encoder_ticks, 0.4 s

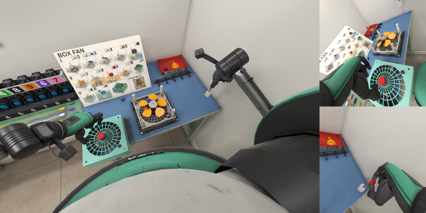R joints -9 38 1 133 5 -102 67, 367 -354 1009, 2 0 -100, 61 -79 1, 2, tips 18 33 106, 18 57 108, 6 45 63, -10 42 56, -22 42 51. L joints -18 79 -16 140 41 -41 24, 297 186 963, 0 -2 -100, -79 62 -1, 29, tips 16 -16 107, 16 -78 108, 6 -43 74, -10 -40 66, -21 -39 60. Torso joints 392. Base. Head -15 59. Camera 72 -17 1435, 49 -13 -86, -26 -97 0
1945,2485,2062,3564,2103,883,2810,2,18,33,106,18,57,108,6,45,63,-10,42,56,-22,42,51,1838,2951,1865,3646,2514,1582,2325,29,16,-16,107,16,-78,108,6,-43,74,-10,-40,66,-21,-39,60,392,0,0,2048,1878,2716

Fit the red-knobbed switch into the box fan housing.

1924,2506,2006,3621,2131,961,2727,0,18,41,102,20,47,103,6,45,63,-10,42,57,-22,42,51,1838,2951,1865,3646,2514,1582,2325,30,16,-16,107,16,-78,108,6,-43,74,-10,-40,66,-21,-39,60,392,0,0,2048,1878,2716
